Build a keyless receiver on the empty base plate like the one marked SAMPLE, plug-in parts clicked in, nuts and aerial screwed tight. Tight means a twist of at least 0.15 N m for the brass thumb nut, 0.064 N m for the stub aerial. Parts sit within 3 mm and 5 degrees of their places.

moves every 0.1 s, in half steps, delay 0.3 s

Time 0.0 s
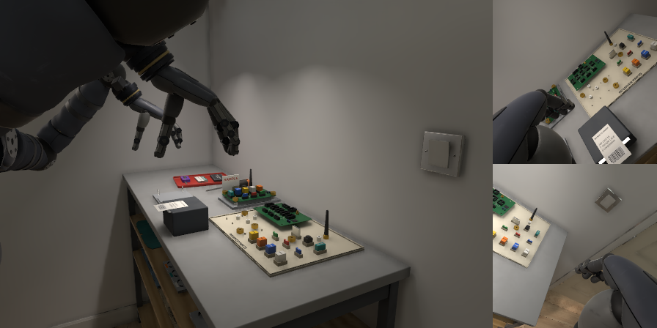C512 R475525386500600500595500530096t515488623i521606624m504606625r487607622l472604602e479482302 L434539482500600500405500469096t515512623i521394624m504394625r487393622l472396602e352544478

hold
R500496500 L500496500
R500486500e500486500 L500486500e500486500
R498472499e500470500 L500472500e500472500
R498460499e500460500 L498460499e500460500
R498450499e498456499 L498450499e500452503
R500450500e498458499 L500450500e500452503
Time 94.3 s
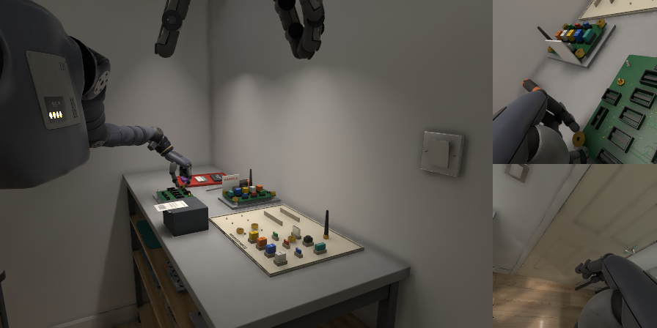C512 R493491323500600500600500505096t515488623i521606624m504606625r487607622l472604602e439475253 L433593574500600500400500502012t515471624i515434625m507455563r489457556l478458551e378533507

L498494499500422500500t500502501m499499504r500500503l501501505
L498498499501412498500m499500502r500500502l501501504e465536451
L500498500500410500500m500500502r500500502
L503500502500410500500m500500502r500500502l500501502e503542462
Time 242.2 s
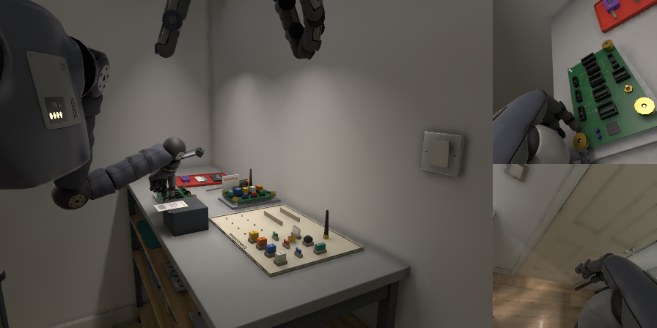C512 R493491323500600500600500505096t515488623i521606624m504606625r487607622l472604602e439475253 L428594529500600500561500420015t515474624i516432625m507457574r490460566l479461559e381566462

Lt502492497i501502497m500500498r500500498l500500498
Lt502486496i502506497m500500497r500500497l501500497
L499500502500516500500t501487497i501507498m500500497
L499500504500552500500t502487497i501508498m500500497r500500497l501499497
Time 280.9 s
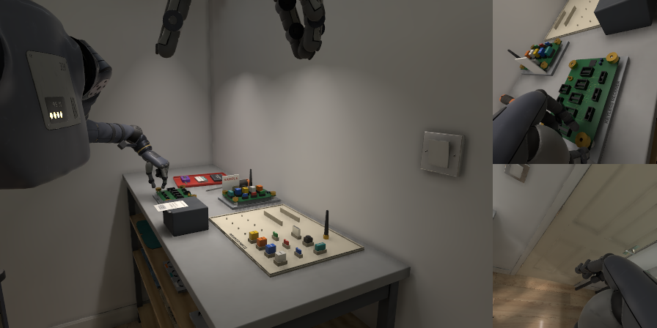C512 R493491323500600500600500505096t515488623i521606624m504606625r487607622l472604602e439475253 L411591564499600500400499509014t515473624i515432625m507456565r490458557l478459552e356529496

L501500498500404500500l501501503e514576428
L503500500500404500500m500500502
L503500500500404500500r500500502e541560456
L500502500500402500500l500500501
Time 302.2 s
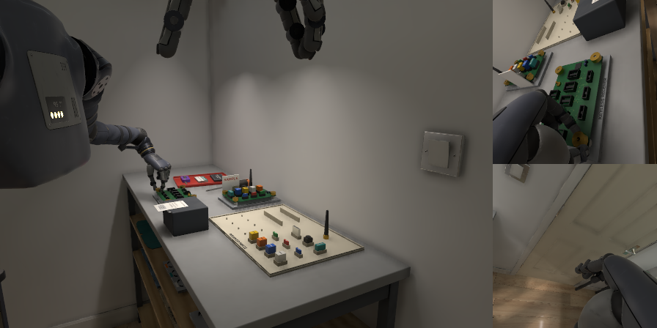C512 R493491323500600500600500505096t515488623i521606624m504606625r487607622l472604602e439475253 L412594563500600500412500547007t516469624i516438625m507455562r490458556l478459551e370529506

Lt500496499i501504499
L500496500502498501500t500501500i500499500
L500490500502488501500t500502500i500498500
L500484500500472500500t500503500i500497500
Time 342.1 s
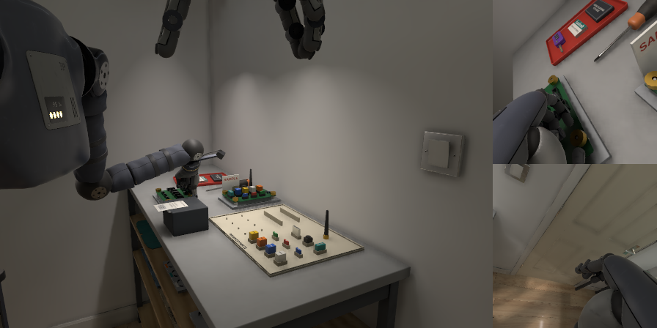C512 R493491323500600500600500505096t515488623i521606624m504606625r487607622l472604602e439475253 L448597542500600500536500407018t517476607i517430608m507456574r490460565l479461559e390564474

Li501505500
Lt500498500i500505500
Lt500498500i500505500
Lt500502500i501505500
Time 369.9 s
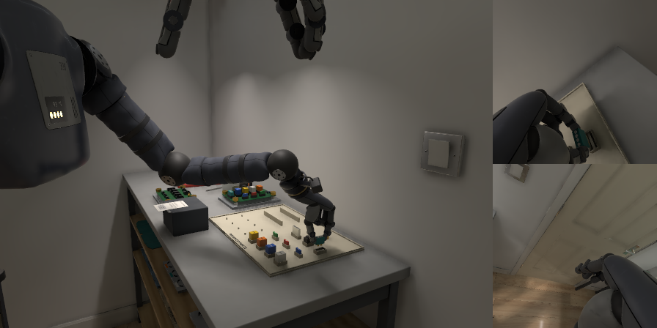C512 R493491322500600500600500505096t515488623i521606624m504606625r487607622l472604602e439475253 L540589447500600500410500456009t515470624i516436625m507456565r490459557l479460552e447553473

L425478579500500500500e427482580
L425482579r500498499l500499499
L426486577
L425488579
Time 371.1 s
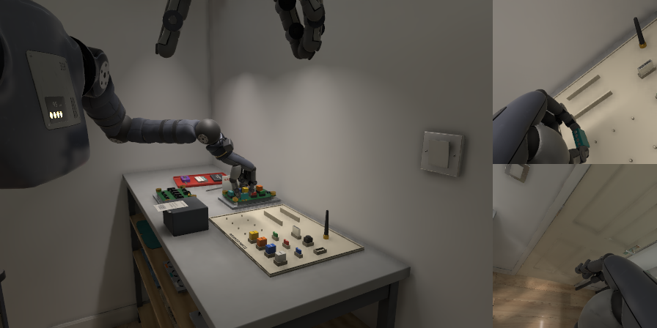C512 R493491323500600500600500505096t515488623i521606624m504606625r487607622l472604602e439475253 L491578498501600500410501456009t515470624i516436625m507455563r490457556l478458550e392528514

L423500582
L423500582e423500462
L424502583e433526449
L424504580e447544440
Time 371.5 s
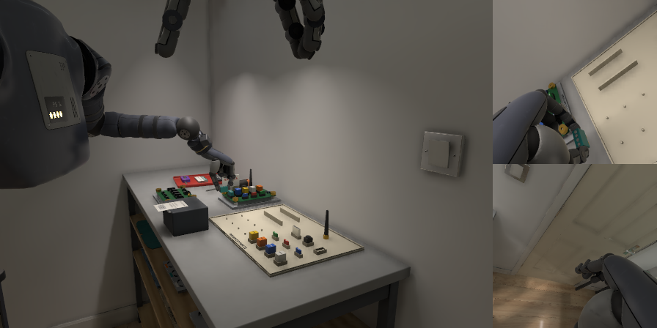C512 R493491323500600500600500505096t515488623i521606624m504606625r487607622l472604602e439475253 L474578515501600500410500456009t515470624i516436625m507455563r490457556l478458550e371524509

L422504579e460538447
L425506579e473530457
L425508579e480518467
L425510579e491520473
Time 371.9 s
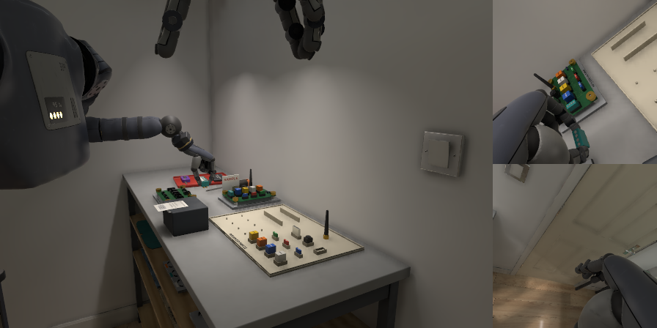C512 R493491323500600500600500505096t515488623i521606624m504606625r487607622l472604602e439475253 L457578533501600499410500456009t515470624i516436625m507455563r490457556l478458550e359531498

L425512579e495512484
L425514579e495500496
L426518577e498492506
L430524572
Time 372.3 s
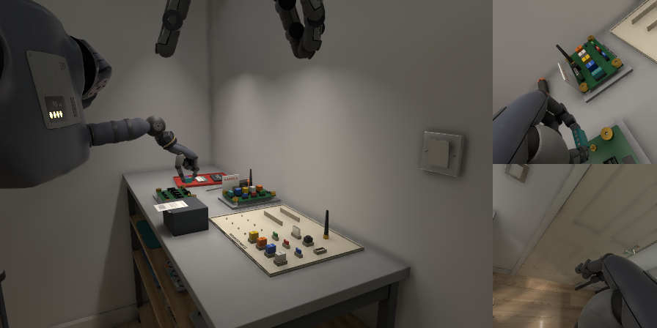C512 R493491323500600500600500505096t515488623i521606624m504606625r487607622l472604602e439475253 L440580551501600499410500456009t515470624i516436625m507455563r490457556l478458550e356535492

L447530557
L465530539
L484518518
L495506504500500500500t506464483
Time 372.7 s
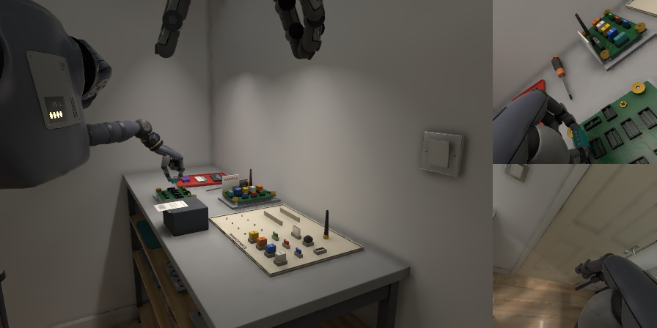C512 R493491323500600500600500505096t515488623i521606624m504606625r487607622l472604602e439475253 L425586566501600499410500456009t515470624i516436625m507455563r490457556l478458550e357534493

hold
hold
L500504500
L500510500502502501500
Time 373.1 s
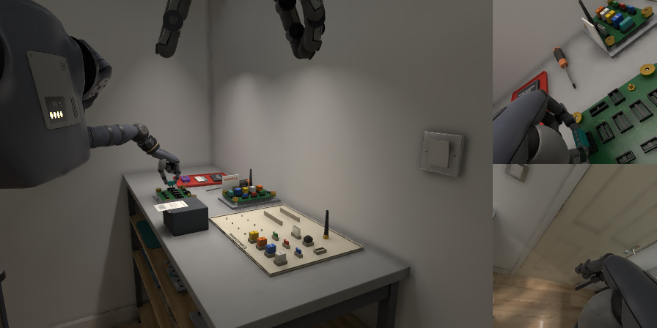C512 R493491323500600500600500505096t515488623i521606624m504606625r487607622l472604602e439475253 L423588568501600499410500456009t516470624i516436625m507455563r490457556l478458550e358534494

L500514500
L501516498
L501510498
hold
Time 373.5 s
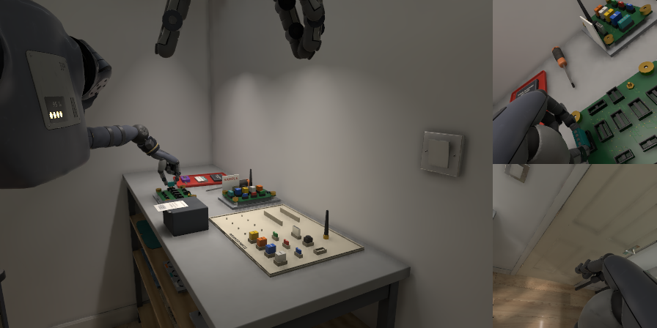C512 R493491323500600500600500505096t515488623i521606624m504606625r487607622l472604602e439475253 L423589568500600500410500457009t517470624i516436625m507455563r490457556l478458550e358535493

hold
hold
L497512500
L496518499
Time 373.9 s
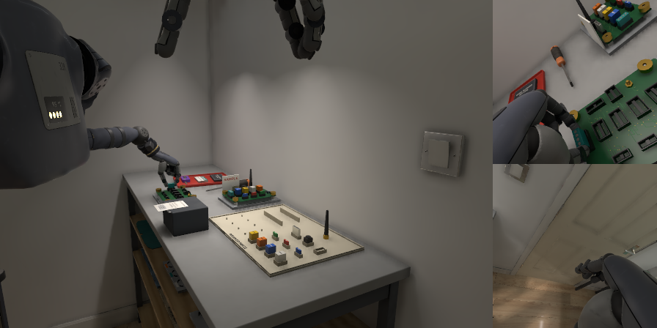C512 R493491322500600500600500505096t515488623i521606624m504606625r487607622l472604602e439475253 L423591568500600500410501457009t516470624i516436625m507455563r490457556l478458550e358535493

L494524498
L493530500
L492534501
L490538500t504464483
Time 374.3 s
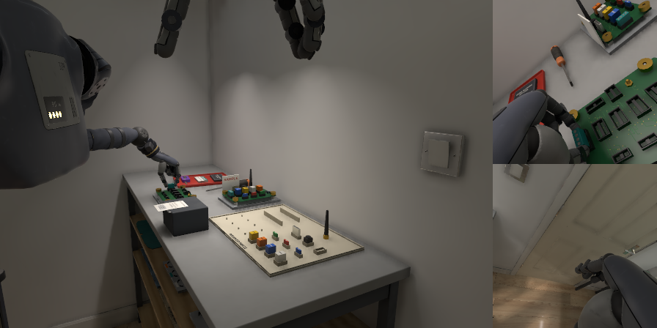C512 R493491322500600500600500505096t515488623i521606624m504606625r487607622l472604602e439475253 L423591568501600501410501457009t516469624i516435625m507455563r490457556l478458550e359536493

L490538500
hold
hold
hold
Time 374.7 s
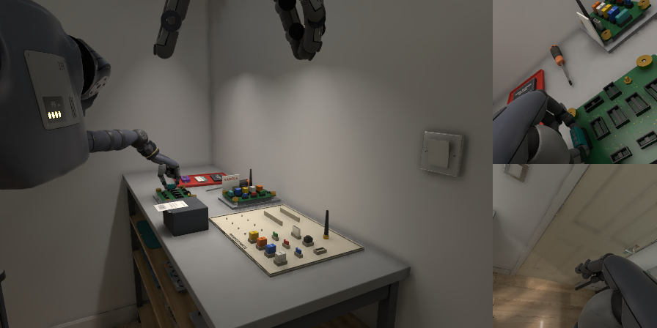C512 R493491322500600500600500505096t515488623i521606624m504606625r487607622l472604602e439475253 L423593568502600502410502457009t516470624i516436625m507455563r490457556l478458550e359537493

L490534500t505459479i508540478
L490538500t505456476i508543475
Lt505456475i509544474
L489538502
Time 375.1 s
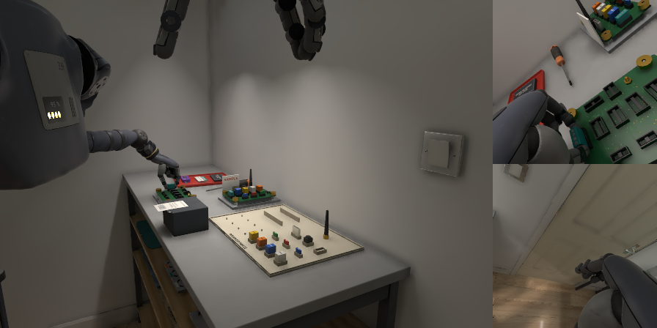C512 R493491322500600500600500505096t515488623i521606624m504606625r487607622l472604602e439475253 L423593568502600502410503457009t516469624i516436625m507455563r490457556l478458550e359537493

hold
Lt506459477
hold
L492540504
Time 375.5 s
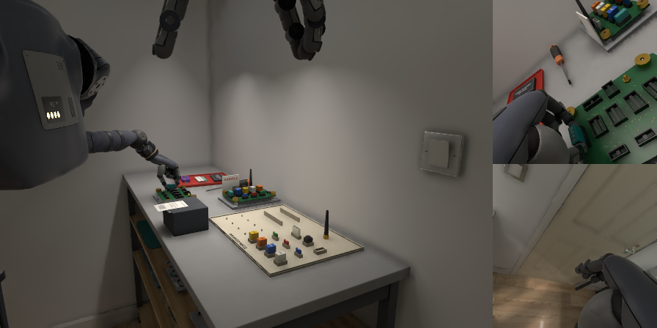C512 R493491321500600501600500505096t515488623i521606624m504606625r487607622l472604602e439475253 L422593568502600502410503457007t516465622i515432625m507455563r490457556l478458550e359537492

L490542503
L490544503
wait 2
L499516504t505463480i509546477
L505490504t505465481i509545478
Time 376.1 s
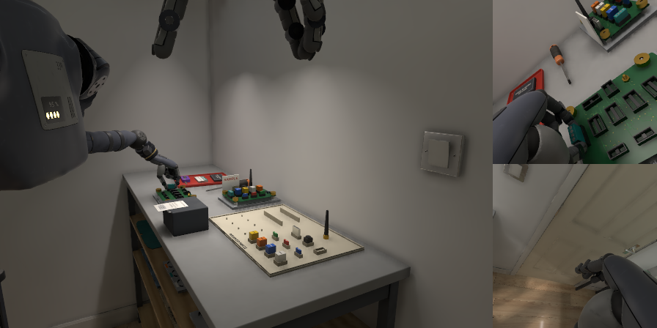C512 R493491321500600501600500505096t515488623i521606624m504606625r487607622l472604602e439475253 L422594568502600502410503457007t516465622i515431624m507455563r490457556l478458550e360537492

L508480503t505466482i509545479
L506474502t504467483i508543480
L501476498
L501480496t504467484i508542481
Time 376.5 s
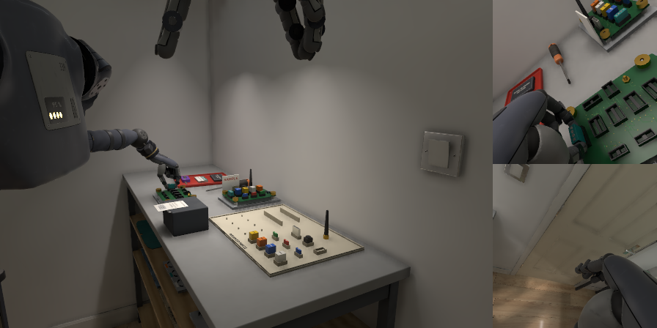C512 R493491323500600500600500505096t515488623i521606624m504606625r487607622l472604602e439475253 L422592568500600500410500457007t516465622i514431625m507455563r490457556l478458550e358536493

hold
hold
Li507540482
Lt504466483
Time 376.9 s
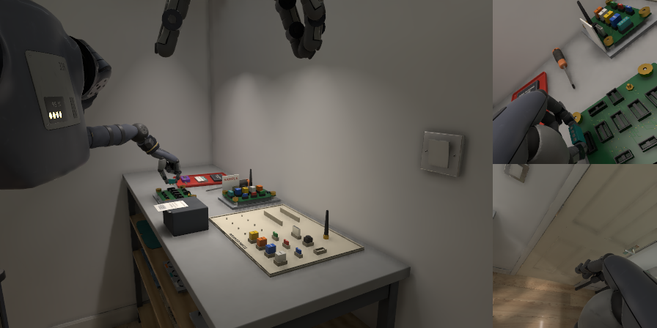C512 R493491322500600500600500505096t515488623i521606624m504606625r487607622l472604602e439475253 L423588568500600500410500457007t516466623i515432625m507455563r490457556l478458550e358534493

Li507539482
L496502495504500495500
L495506494508498493500
L496510495
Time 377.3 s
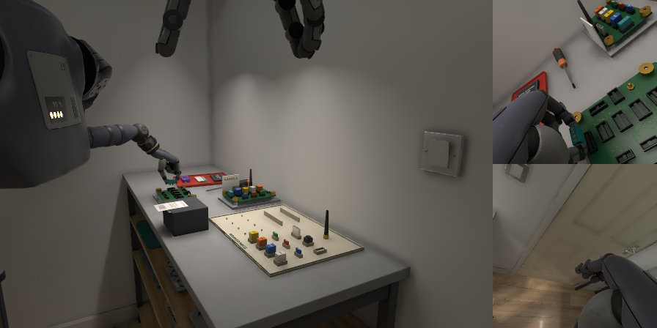C512 R493491323500600500600500505096t515488623i521606624m504606625r487607622l472604602e439475253 L423588568500600500410500457008t515466623i515432625m507455563r490457556l478458550e358534493

L500510497501500498500
L500514500
L500516500
L500510500
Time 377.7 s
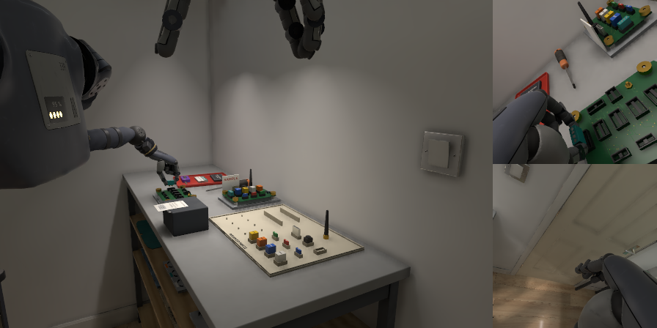C512 R493491323500600500600500505096t515488623i521606624m504606625r487607622l472604602e439475253 L422590567503600504410505456008t515466623i515432625m507455563r490457556l478458550e357537490

hold
hold
L498508499
L497514498
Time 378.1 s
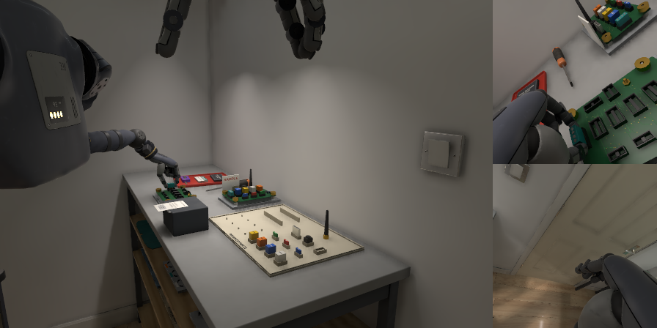C512 R493491323500600500600500505096t515488623i521606624m504606625r487607622l472604602e439475253 L422592567504600503410505456008t515466623i515432625m507455563r490457556l478458550e357538490

L496518499
L494524501
L492530501
L492536501
L492536501t504467484i507540482
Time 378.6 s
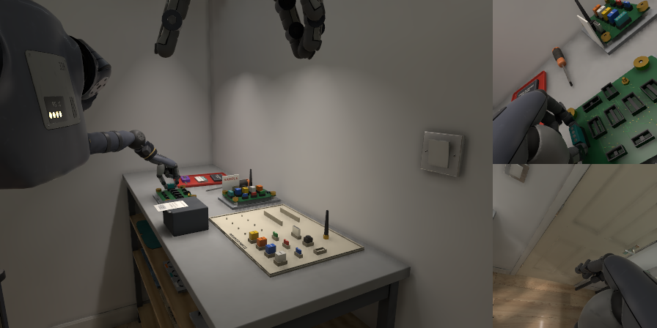C512 R493491322500600500600500505096t515488623i521606624m504606625r487607622l472604602e439475253 L422593567504600504410506456008t515466623i515433625m507455563r490457556l478458550e357538490

hold
hold
L490540503t505461478i509546475
L490544503t506460477i510547474
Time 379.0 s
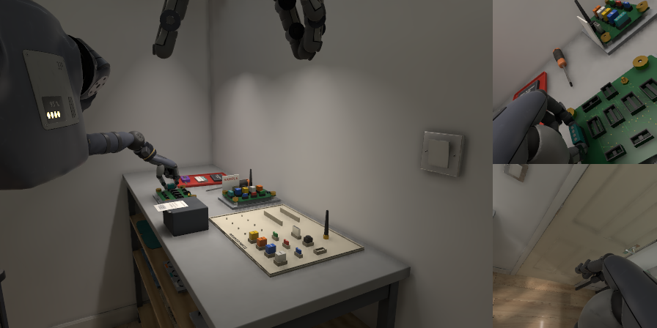C512 R493491321500600501600500505096t515488623i521606624m504606625r487607622l472604602e439475253 L422593567505600505410507457007t516466623i515432625m507455563r490457556l478458550e358539489

Lt506459476i510547473
L490544503i510548474
hold
hold
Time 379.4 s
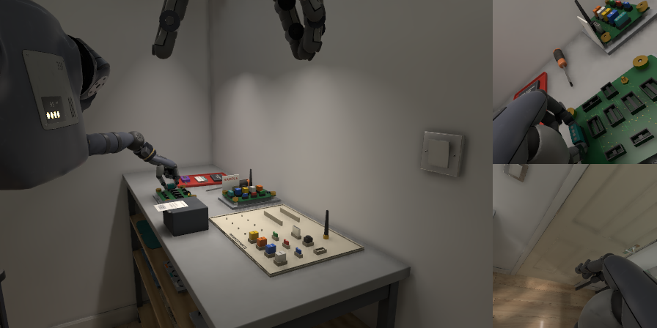C512 R493491321500600501600500505096t515488623i521606624m504606625r487607622l472604602e439475253 L422593567506600506410508457007t516465622i515431625m507455563r490457556l478458550e358539489

L499518504t505465480i510547477
L505500504t503474488i506536487
L506496505t501491497i502514497
Lt500500499i500499500
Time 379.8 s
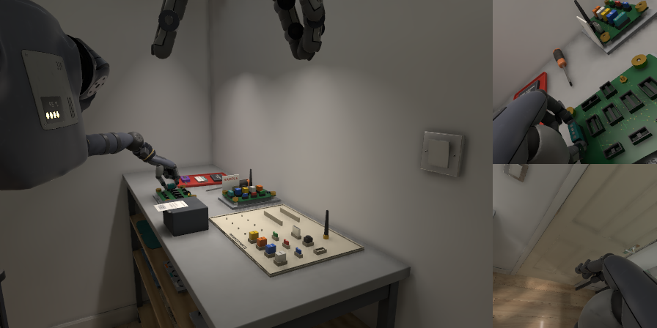C512 R493491321500600501600500505096t515488623i521606624m504606625r487607622l472604602e439475253 L421593566506600506410508457006t516463622i514429624m507455563r490457556l478458550e358539489

Lt501500499i499496499
Lt501500500i500496500
Lt501501500
L500498503
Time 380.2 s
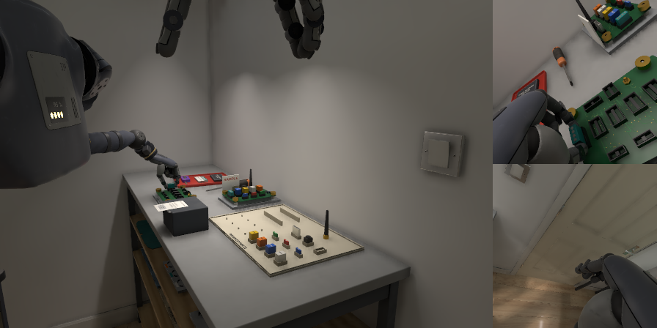C512 R493491323500600500600500505096t515488623i521606624m504606625r487607622l472604602e439475253 L422592567504600504410505456009t515467623i515430625m507455563r490457556l478458550e357538490

L504480508496500505500
L506460509492502507500t499507501i500501500m500501504r500502504l500501503
L506468505t499508501i500502500m500501506r500501504
L502490501499500502500t499508502i500503501m500500506r500503504l501502506
